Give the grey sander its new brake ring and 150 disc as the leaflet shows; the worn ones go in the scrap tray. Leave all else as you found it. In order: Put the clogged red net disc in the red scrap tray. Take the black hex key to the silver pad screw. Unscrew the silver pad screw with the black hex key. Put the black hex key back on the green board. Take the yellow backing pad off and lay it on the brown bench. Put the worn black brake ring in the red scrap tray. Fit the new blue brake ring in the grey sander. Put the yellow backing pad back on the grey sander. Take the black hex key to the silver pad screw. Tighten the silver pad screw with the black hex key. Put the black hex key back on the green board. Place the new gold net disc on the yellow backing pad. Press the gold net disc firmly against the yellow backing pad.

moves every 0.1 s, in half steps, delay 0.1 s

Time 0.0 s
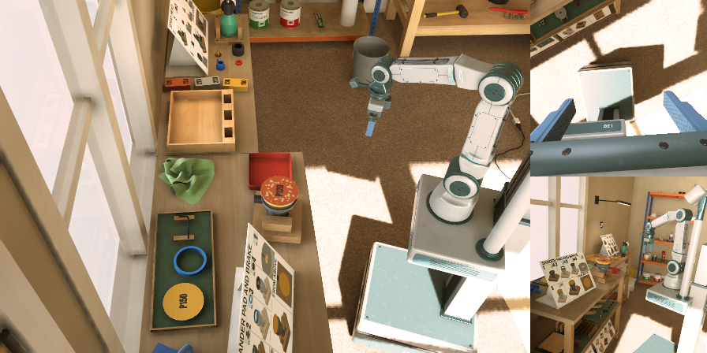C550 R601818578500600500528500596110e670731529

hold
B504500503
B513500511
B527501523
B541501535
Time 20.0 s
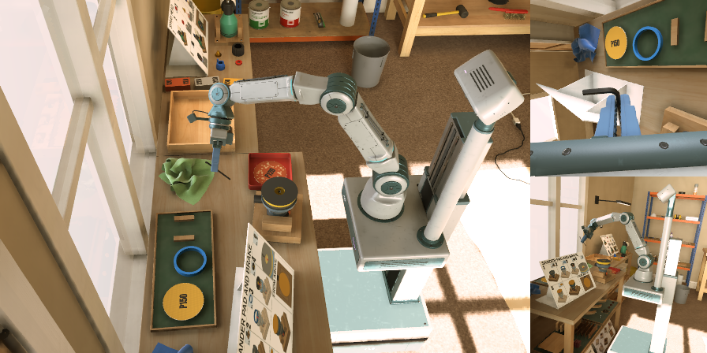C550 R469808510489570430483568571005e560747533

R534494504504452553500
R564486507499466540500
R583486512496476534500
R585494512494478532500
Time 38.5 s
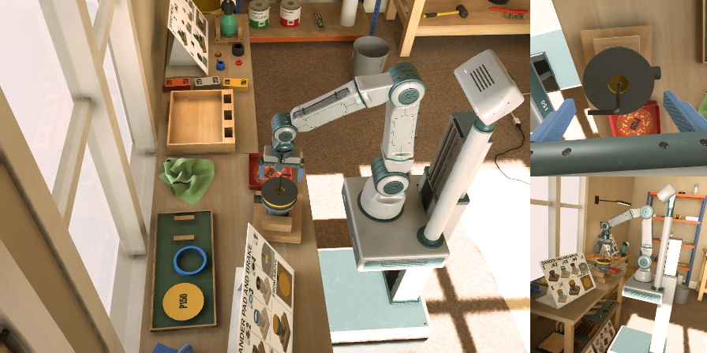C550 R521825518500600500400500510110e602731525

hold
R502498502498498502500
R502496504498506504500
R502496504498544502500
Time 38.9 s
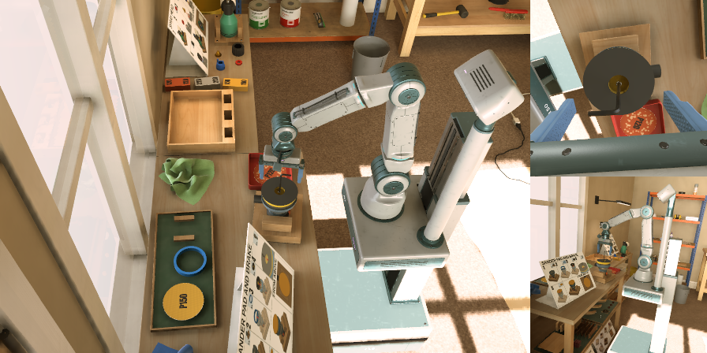C550 R521825518500600499401500512110e603731525

R500498502498584500460
R500500500498606498500
R500500500498610498460
R500500500498612500470
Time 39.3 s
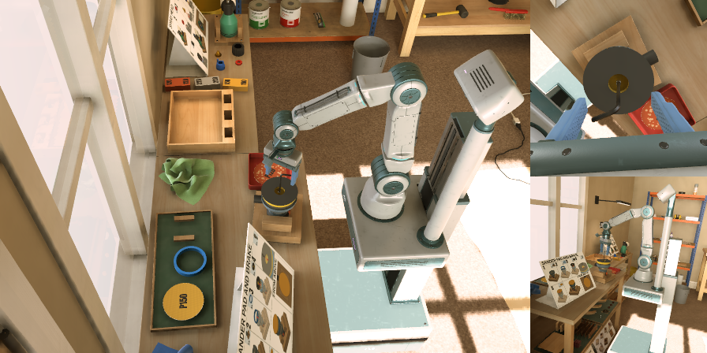C550 R522825519499600498418500557070e604731526

R500500500498612500471
R500500500498612498500
R500500500498604498500
R500500500500568498500
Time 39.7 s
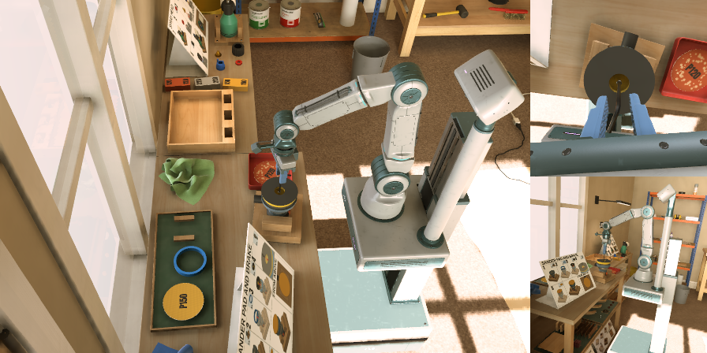C550 R522825519498600498472502596026e604731526

R500498500500528500500
hold
R500500500500500500474
hold
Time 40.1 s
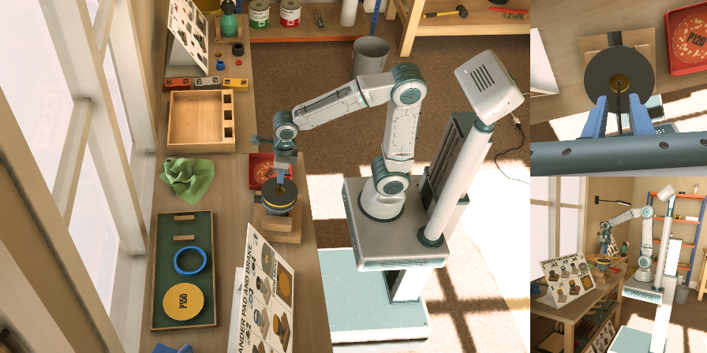C550 R522825519499600498512502599026e604731526

hold
R500500500
hold
R498502498502500498500
R498504498502492498500
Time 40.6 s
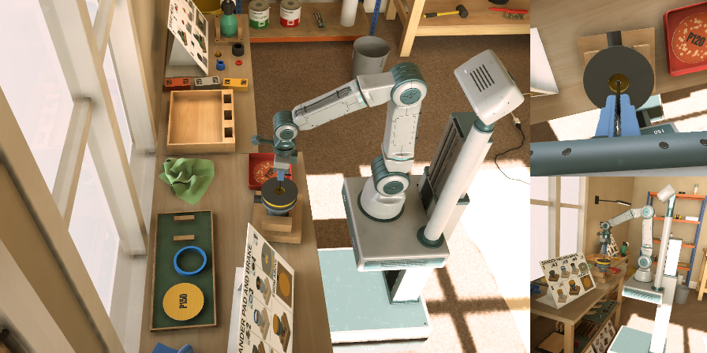C550 R522825519499600499512502599004e604731526

R498504498502456498500
R498504498500416498500
R500504498500394500500
R500504498500388500500
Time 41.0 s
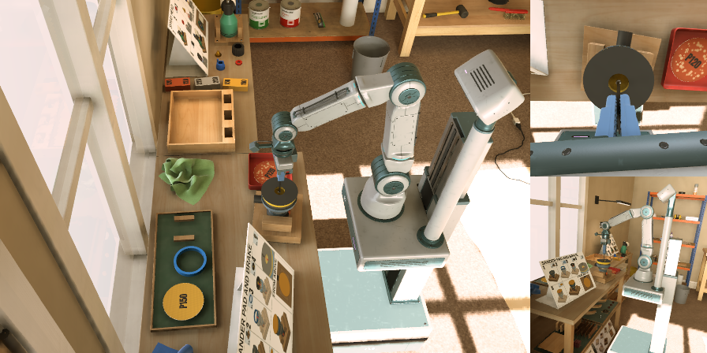C550 R521825518501600500475500597004e602731525

R500504500498386500500
R498504500500386498500
R500504500500386498500
R500504498500386500500
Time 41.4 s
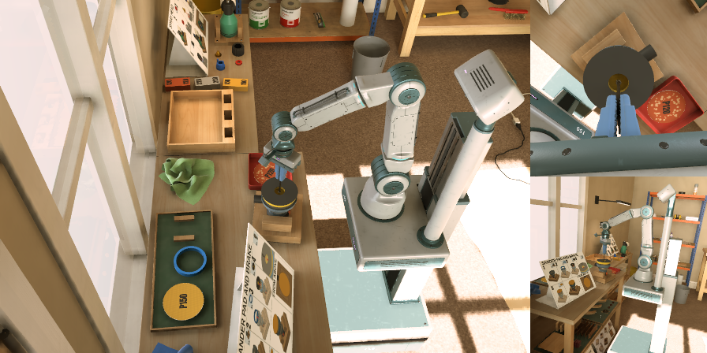C550 R521825518500600501414500550004e603731525

R500504500498386500500
R500504500498388500500
R500504500500388498500
R500504498500386500500
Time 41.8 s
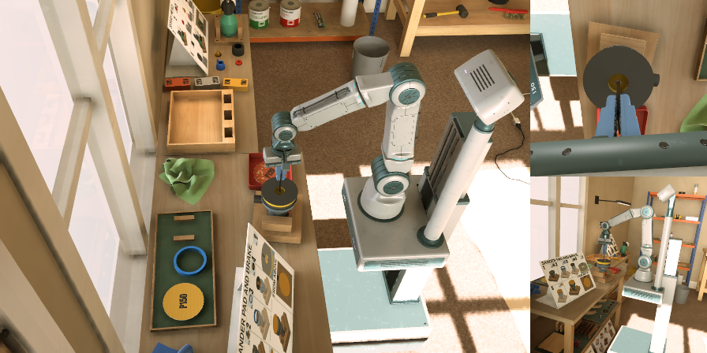C550 R521825519500600500403500475004e603731525

R500504500500386500500
R500504500498386500500
R500504500500388498500
R500504500500394498500
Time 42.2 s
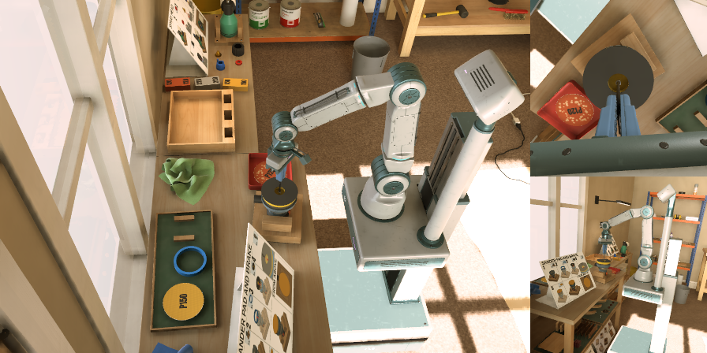C550 R521825518500600500450500414004e603731525

R500504500500430500500
hold
R500504500500494500500
hold
